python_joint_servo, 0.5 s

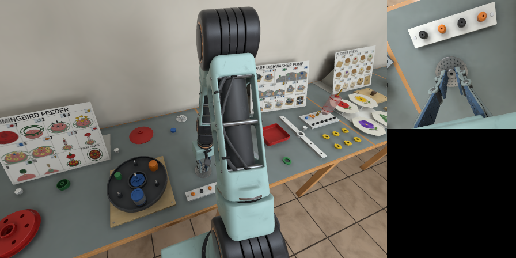R joints 8 37 -3 127 5 17 -17, 395 -70 26, -1 0 -100, -2 100 0, 21. Torso joints 439. Base. Camera -3 110 728, 67 -22 -71, -31 -95 0
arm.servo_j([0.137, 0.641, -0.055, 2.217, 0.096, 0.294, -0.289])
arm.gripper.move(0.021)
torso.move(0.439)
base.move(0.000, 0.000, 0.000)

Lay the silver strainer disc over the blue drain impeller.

arm.servo_j([0.024, 0.457, -0.092, 2.242, 0.082, 0.454, -0.196])
arm.gripper.move(0.000)
